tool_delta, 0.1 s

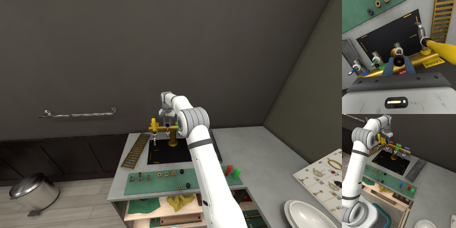R -26 524 687, 0 100 0, -98 0 21, 29. Base. Camera 806, 0 53 85, 100 0 0

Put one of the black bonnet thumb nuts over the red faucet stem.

R501500504500500500471 B500500500
